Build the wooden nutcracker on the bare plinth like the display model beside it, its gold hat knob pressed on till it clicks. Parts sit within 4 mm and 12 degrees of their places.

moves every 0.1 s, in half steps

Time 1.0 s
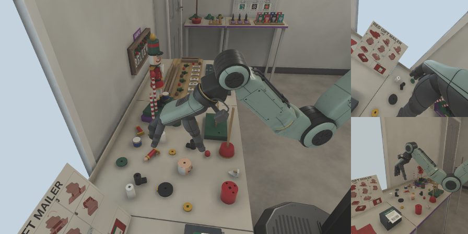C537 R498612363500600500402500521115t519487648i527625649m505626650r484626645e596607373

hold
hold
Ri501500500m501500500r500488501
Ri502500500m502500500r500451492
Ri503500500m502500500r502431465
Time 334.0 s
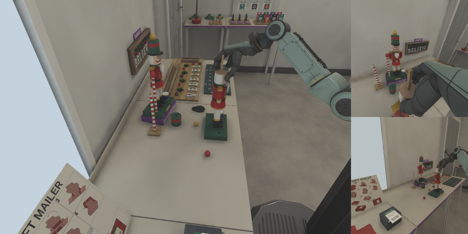C537 R547608467455587478451497587054t519519649i530591650m508592650r487552568e635598391

Rt500497500r500499506
Rr500499506
Rr500499506
Rr500498505
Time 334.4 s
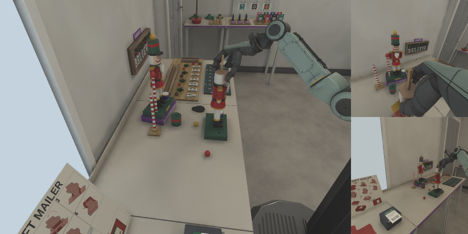C537 R547608467455587478451497587060t519516649i531595650m508596650r487550576e635598391

R503498501t501500500r500498504
R510496506r500499503
R521492514
R535488522
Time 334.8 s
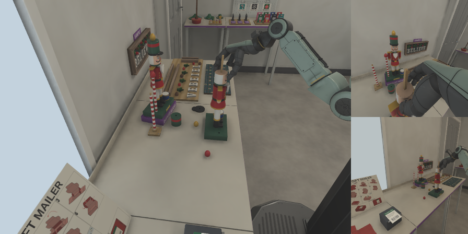C537 R551607469455587478451497587060t520516649i531596650m508596650r487548580e635598391

R544484526
R538486523
R525490516
R513496507
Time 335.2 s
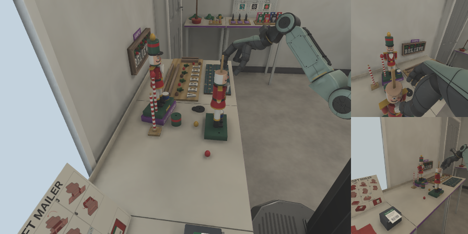C537 R558605473455586478451497587060t520516649i531596650m508596650r487548580e635598393

hold
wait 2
Ri500502500m500499499
Rt500493501i498509501m499487494
Rt500483501i494517501m499469477
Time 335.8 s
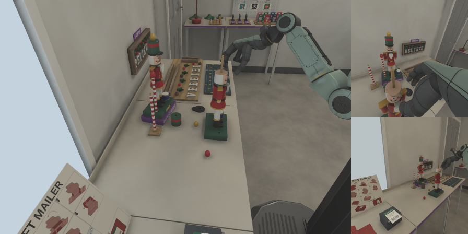C537 R558605473455587478451497587062t520515649i530599650m507591648r487548580e635598393

Rt500476500i491523499m500462456
Rt500479498i493515498m501474452
Ri495510497m501490468
Rm501499487
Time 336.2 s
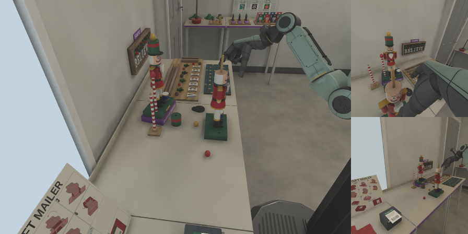C537 R558605473455587478451497587079t519489648i521622649m508553594r487548580e635598393

Rm500500495
hold
hold
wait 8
R498500501502496499500t500502501i500492502
